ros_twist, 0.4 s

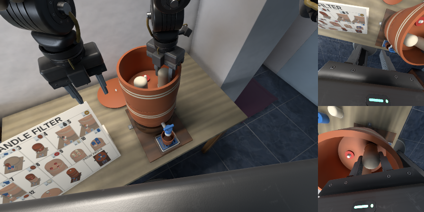R 500 -78 317, 0 -1 -100, -70 -71 0, 45. L 380 131 402, 0 0 -100, 36 -93 0, 54. Base. Head -7 57. Camera 119 -9 717, 54 -7 -84, -13 -99 0

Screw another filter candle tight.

right_twist: {linear: {x: 0.000, y: 0.001, z: -0.001}, angular: {x: 0.02, y: -0.01, z: -2.21}}
right_gripper: {position: 0.039}
left_twist: {linear: {x: 0.000, y: 0.000, z: 0.000}, angular: {x: 0.00, y: 0.00, z: 0.00}}
left_gripper: {position: 0.054}
cmd_vel: {linear: {x: 0.000, y: 0.000}, angular: {z: 0.000}}
head: {pan: 0.00, tilt: 0.00}
